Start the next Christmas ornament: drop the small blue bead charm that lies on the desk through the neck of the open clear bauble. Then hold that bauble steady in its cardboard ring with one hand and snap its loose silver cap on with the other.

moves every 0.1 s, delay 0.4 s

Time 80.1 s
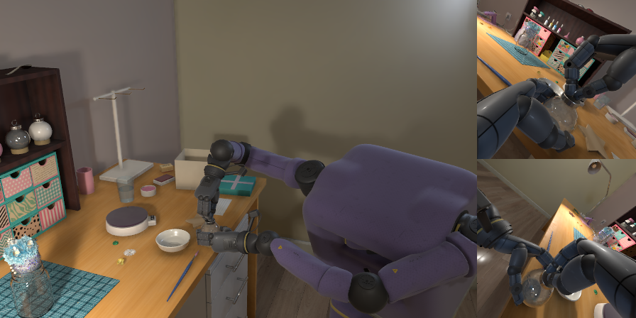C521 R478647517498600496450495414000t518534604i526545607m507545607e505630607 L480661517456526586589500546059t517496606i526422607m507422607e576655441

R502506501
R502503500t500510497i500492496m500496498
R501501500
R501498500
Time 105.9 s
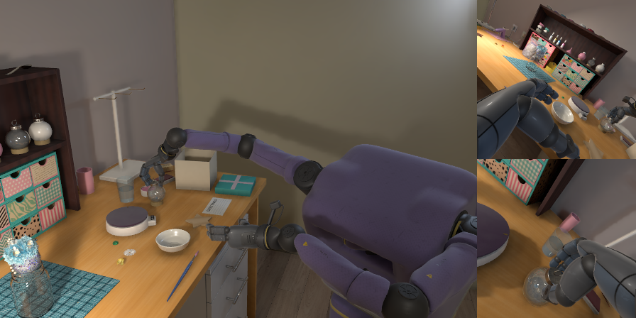C521 R424649584501600500408501539041t517509606i526566607m507566607e510623612 L492642493456526586589500546082t517509605i526411606m507411606e585641414

hold
R502497500
hold
R501498500
R501495500
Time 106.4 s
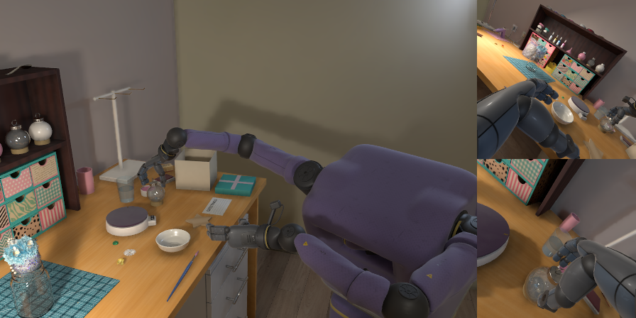C521 R424649584500600500408501538061t517502606i526578607m507578607e510623612 L492642493456526586589500546082t517509605i526411606m507411606e585641414

R501490500
R502482499
R503474499
R506467499
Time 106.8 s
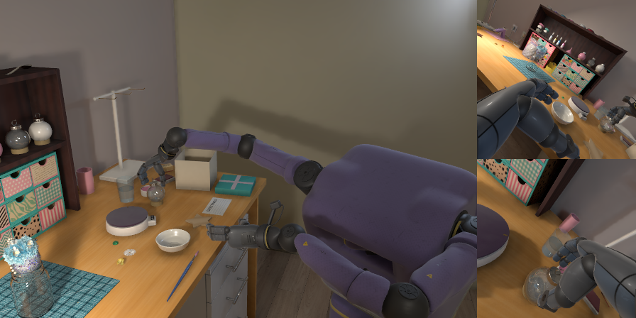C521 R424648584500600500408501539060t517502606i526578607m507578607e510624611 L492642493456526586589500546082t517509605i526411606m507411606e585641414

R509462497501500500500e477522474
R510462496
R510463496
R508470497
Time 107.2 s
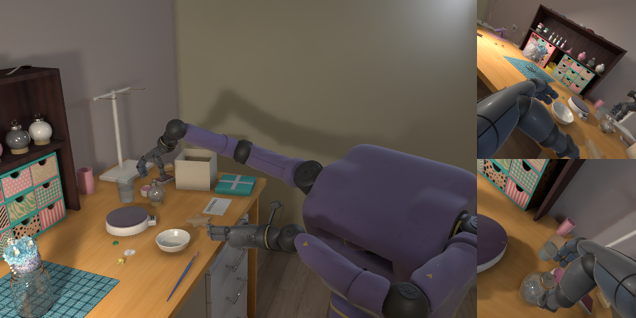C521 R424638584500600499408500539060t517502606i526578607m507578607e504631606 L492642493456526586589500546082t517509605i526411606m507411606e585641414

R506480498
R504489498
hold
R501498500500500501500
